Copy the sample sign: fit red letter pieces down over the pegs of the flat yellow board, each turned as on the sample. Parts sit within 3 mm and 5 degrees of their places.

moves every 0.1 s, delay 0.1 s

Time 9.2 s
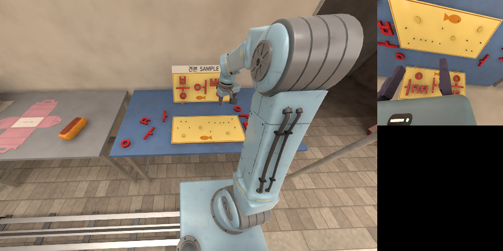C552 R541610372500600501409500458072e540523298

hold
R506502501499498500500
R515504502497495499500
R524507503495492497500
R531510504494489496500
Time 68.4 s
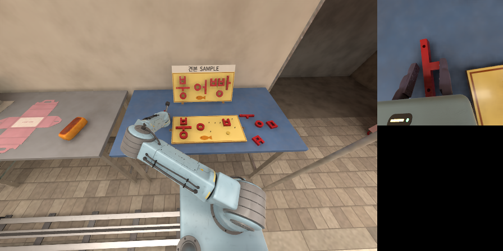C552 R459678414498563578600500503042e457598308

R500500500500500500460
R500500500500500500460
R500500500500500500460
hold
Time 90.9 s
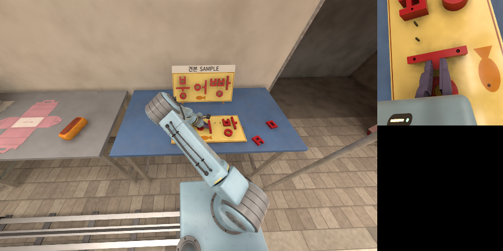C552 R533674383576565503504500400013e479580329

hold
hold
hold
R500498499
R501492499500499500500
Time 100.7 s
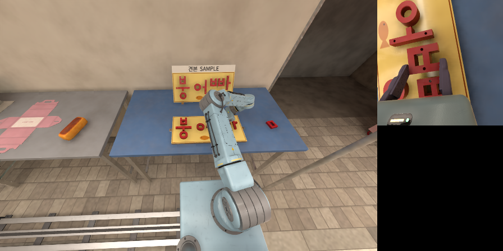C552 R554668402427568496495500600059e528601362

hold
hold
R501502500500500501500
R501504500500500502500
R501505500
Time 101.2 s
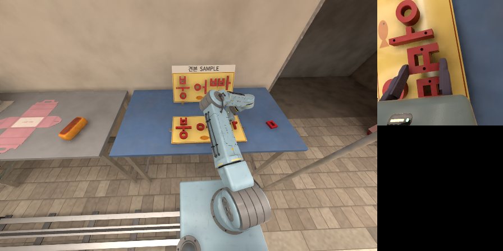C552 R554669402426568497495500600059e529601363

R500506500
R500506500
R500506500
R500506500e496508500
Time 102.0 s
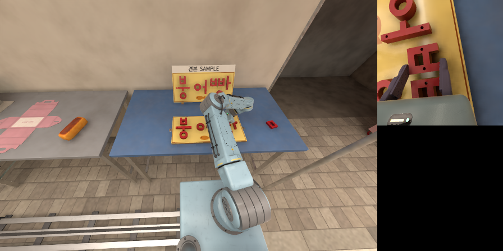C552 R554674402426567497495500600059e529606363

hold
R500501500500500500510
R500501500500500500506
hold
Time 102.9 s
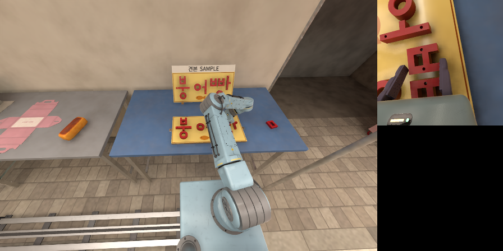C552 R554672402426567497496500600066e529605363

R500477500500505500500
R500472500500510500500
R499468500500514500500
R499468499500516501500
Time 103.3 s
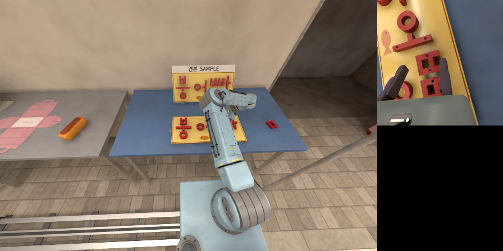C552 R554661403426567508510500599066e527594361

R498468499500517501507
R497469498500517501500
R495471496500517500500
R492473494500516500500e477479485
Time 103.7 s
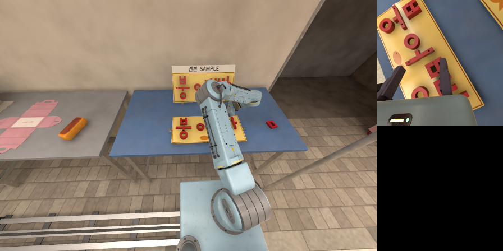C552 R552647401430566526535500594072e520582355

R489479491501514501500
R486490489501512501500
R486497489500509500500
R488500491500506500500
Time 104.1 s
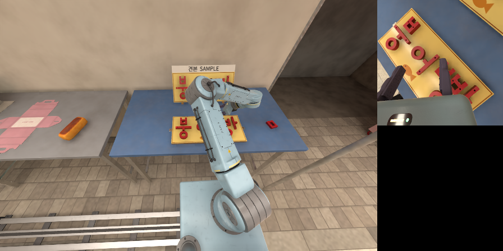C552 R547641397436566539552500585072e510576349

R493500494500504500500
hold
hold
hold
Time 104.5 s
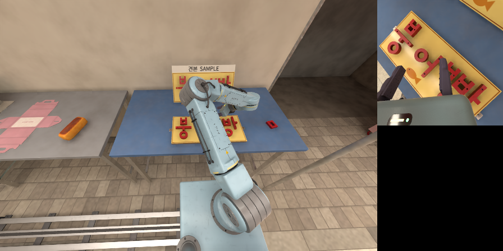C552 R545641395437566542555500583072e507576347

hold
hold
hold
hold
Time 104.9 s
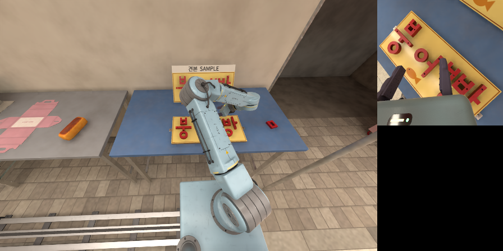C552 R545641395437566542555500583072e507576347

hold
hold
hold
hold
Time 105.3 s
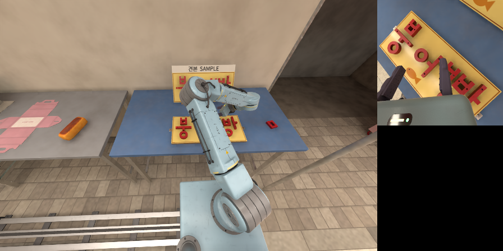C552 R545641395437566542555500583072e507576347

done
